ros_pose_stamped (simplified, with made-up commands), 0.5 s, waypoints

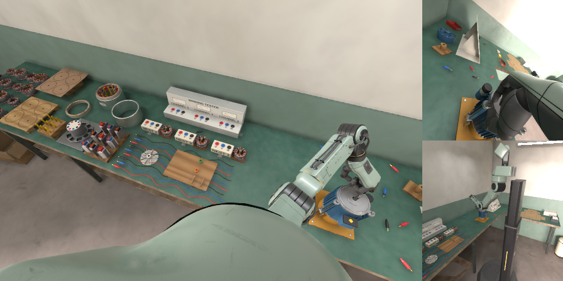R 578 -422 186, -2 -3 -100, -52 -85 4, 6, tips 22 38 129, 24 74 131, 8 53 89, -14 48 79. Base. Head 19 54. Camera 99 24 923, 55 19 -81, 33 -94 0
pose: {position: {x: 0.5782, y: -0.4220, z: 0.1864}, orientation: {x: 0.963, y: -0.271, z: -0.006, w: 0.017}}
gripper: {position: 0.0060}
thumb: {thumb_x: 0.0223, thumb_y: 0.0384, thumb_z: 0.1291}
index: {index_x: 0.0240, index_y: 0.0744, index_z: 0.1308}
middle: {middle_x: 0.0081, middle_y: 0.0526, middle_z: 0.0890}
ring: {ring_x: -0.0136, ring_y: 0.0483, ring_z: 0.0791}
base: {forward: 0.0000, left: 0.0000, turn_left: 0.000}
head: {pan: 0.336, tilt: 0.950}

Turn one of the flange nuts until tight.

pose: {position: {x: 0.5820, y: -0.4285, z: 0.1856}, orientation: {x: 1.000, y: 0.015, z: 0.001, w: 0.019}}
gripper: {position: 0.0054}
thumb: {thumb_x: 0.0224, thumb_y: 0.0385, thumb_z: 0.1292}
index: {index_x: 0.0234, index_y: 0.0740, index_z: 0.1300}
middle: {middle_x: 0.0081, middle_y: 0.0519, middle_z: 0.0889}
ring: {ring_x: -0.0136, ring_y: 0.0485, ring_z: 0.0794}
base: {forward: 0.0002, left: 0.0000, turn_left: 0.000}
head: {pan: 0.333, tilt: 0.950}
